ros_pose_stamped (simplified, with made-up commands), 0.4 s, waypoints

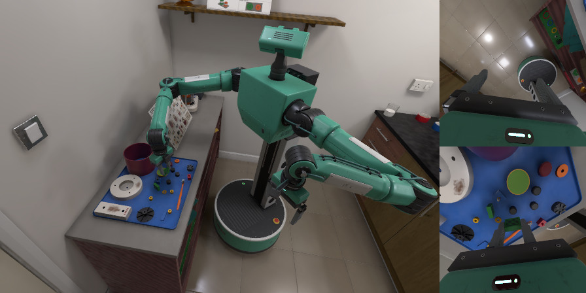R 612 -89 112, -8 4 -100, -92 -39 5, 35. L 390 449 313, 0 0 -100, 0 -100 0, 110. Base. Camera 818 675 900, -44 -64 -63, -85 53 7
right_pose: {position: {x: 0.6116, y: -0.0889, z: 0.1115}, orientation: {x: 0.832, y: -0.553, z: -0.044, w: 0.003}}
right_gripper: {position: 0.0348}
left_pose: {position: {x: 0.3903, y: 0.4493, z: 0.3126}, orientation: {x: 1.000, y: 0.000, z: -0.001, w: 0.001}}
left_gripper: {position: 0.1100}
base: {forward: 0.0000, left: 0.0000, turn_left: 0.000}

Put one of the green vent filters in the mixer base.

right_pose: {position: {x: 0.5454, y: -0.1815, z: 0.1413}, orientation: {x: 0.698, y: -0.715, z: -0.031, w: 0.019}}
right_gripper: {position: 0.0000}
left_pose: {position: {x: 0.3900, y: 0.4488, z: 0.3130}, orientation: {x: 1.000, y: 0.000, z: -0.001, w: 0.000}}
base: {forward: -0.0001, left: 0.0001, turn_left: 0.000}
